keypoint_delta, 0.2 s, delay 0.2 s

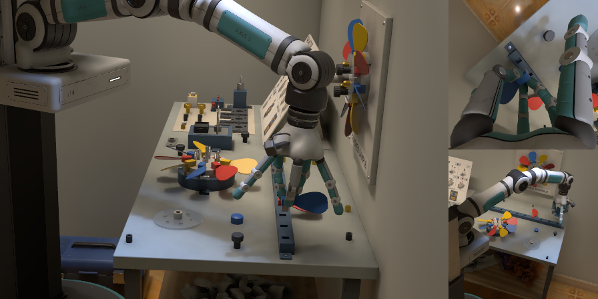R 141 508 1276, -11 99 0, 3 0 100, 12, tips 0 -15 146, 100 -32 140, 8 11 146, -8 11 146, -95 -31 143. Camera 614, 1 31 95, 100 -3 0

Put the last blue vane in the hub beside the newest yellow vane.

R474495585502500509499500485t500511494i500500500m496490495r504491495l500500500
